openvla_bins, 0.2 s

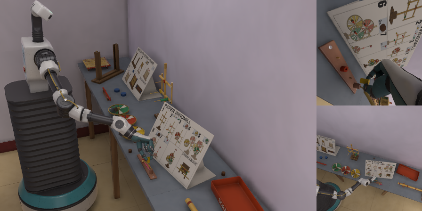R -49 262 1774, 26 94 -24, 93 -17 32, 2, tips 15 34 124, 16 59 125, 7 44 66, -10 41 59, -21 41 53. Base. Camera 1917, 1 -88 -47

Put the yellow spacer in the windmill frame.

133 95 149 128 128 128 0 128 128 128 128 128 128 128 128 128 128 128 128 128 128 128 128 128 128
